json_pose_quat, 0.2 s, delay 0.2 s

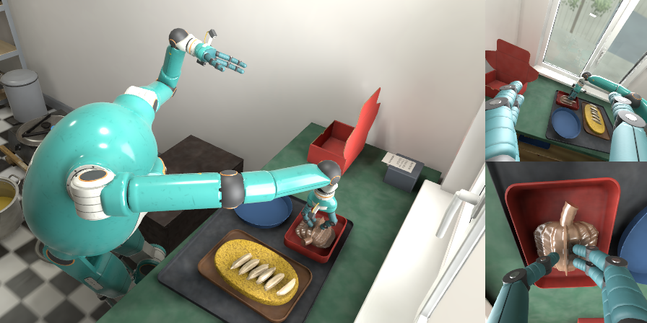R 682 -32 64, 6 12 -99, -89 47 0, 20, tips 0 -19 145, 12 18 146, -12 18 146. L 363 322 410, 85 -49 -18, -42 -84 34, 126, tips 0 75 145, 12 -74 147, -12 -74 147. Base. Camera 439 -921 986, -1 79 -62, 100 6 6
{"right": {"position": [0.682, -0.032, 0.064], "rotation": [0.056, -0.516, 0.854, 0.033], "gripper": 0.020, "thumb": [0.000, -0.019, 0.145], "index": [0.012, 0.018, 0.146], "middle": [-0.012, 0.018, 0.146]}, "left": {"position": [0.363, 0.322, 0.410], "rotation": [0.272, 0.765, -0.065, 0.580], "gripper": 0.126, "thumb": [0.000, 0.075, 0.145], "index": [0.012, -0.074, 0.147], "middle": [-0.012, -0.074, 0.147]}, "base": [0.000, 0.000, 0.000]}

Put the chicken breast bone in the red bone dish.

{"right": {"position": [0.679, -0.033, 0.089], "rotation": [0.053, -0.526, 0.848, 0.030], "gripper": 0.023, "thumb": [0.000, -0.021, 0.145], "index": [0.012, 0.019, 0.146], "middle": [-0.012, 0.019, 0.146]}}
